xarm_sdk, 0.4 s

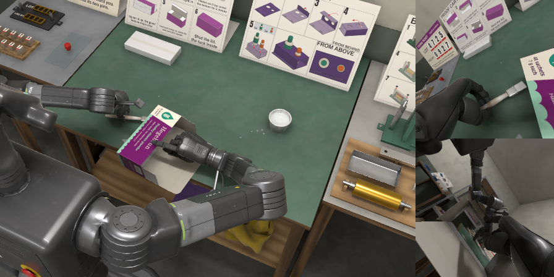R 439 -73 851, 18 82 -55, -25 58 78, 0, tips 32 78 95, 29 110 121, 5 40 64, -10 38 59, -22 37 54. L 498 134 832, 0 0 -100, -93 -37 0, 8, tips 15 -35 124, 24 -58 125, 6 -58 125, -10 -42 56, -22 -42 51. Base. Camera -232 -493 1976, 54 24 -81, 42 -91 1
right.set_servo_cartesian([438.9, -73.3, 850.5, 125.1, 18.1, 179.6])
right.set_gripper_position(0)
right.move_thumb(32.3, 78.0, 94.6)
right.move_index(28.7, 110.0, 121.4)
right.move_middle(5.4, 40.4, 64.2)
right.move_ring(-9.9, 37.5, 58.7)
right.move_little(-22.3, 37.1, 54.1)
left.set_servo_cartesian([498.3, 133.8, 831.7, 180.0, -0.1, -68.2])
left.set_gripper_position(75)
left.move_thumb(15.4, -34.7, 124.4)
left.move_index(24.2, -57.8, 125.0)
left.move_middle(6.0, -58.4, 125.1)
left.move_ring(-10.0, -42.4, 56.1)
left.move_little(-21.8, -41.6, 50.6)
base.move(0.0, 0.0, 0.0)

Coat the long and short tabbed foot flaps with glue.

right.set_servo_cartesian([439.6, -74.1, 846.5, 126.0, 18.4, 179.7])
right.move_thumb(32.7, 78.1, 95.3)
right.move_index(29.1, 97.0, 124.5)
right.move_middle(5.4, 40.4, 64.1)
right.move_ring(-9.8, 37.9, 59.1)
right.move_little(-22.2, 37.1, 54.0)
left.set_servo_cartesian([498.5, 133.8, 831.5, 180.0, -0.1, -68.2])
left.set_gripper_position(0)
left.move_thumb(16.9, -45.4, 121.2)
left.move_index(22.2, -52.3, 123.4)
left.move_middle(5.8, -54.0, 123.4)
left.move_ring(-10.5, -41.9, 56.8)
left.move_little(-21.1, -40.7, 51.3)
base.move(0.1, 0.0, 0.0)
